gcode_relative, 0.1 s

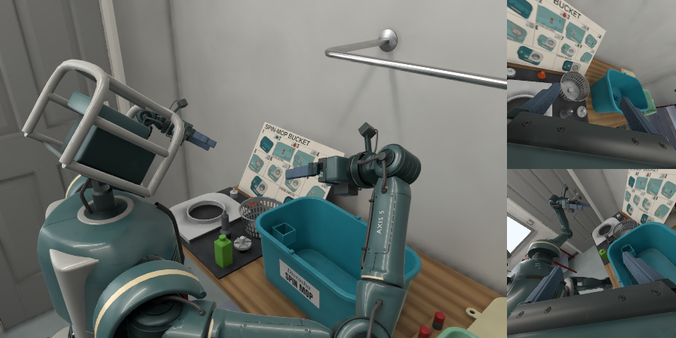R 441 -96 416, -20 87 -46, 92 1 -39, 110. L 395 374 330, 75 -42 -52, -18 -88 45, 110. Base. Camera -22 -684 810, 43 78 -45, 87 -48 -2

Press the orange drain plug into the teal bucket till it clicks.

T2 G91 G1 X10.9 Y-3.1 Z-5.4 A-1.4 B1.7 C0.0 S110.0
